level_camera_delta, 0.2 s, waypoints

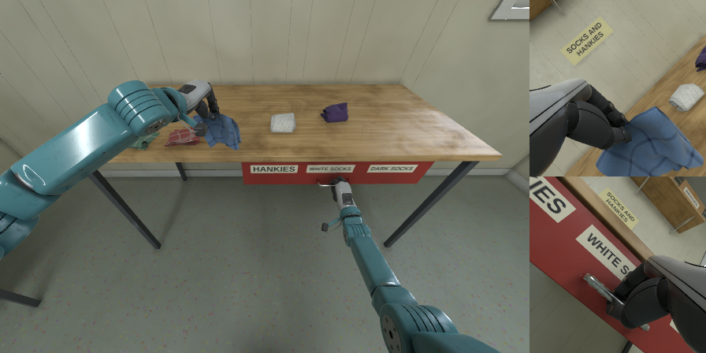R 270 556 509, 0 50 86, 0 -86 50, 0, tips 15 42 122, 20 51 124, 4 50 122. L -140 245 490, 15 82 55, -21 58 -79, 0, tips 14 -37 125, 21 -51 126, 6 -52 126. Base. Head 0 45. Camera 1226, 0 71 71, 100 0 0

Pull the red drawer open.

R500496487501500498500t505530484i500480490m501495498 L500500498500501501500t506459477i496527485m499515492 B501501500
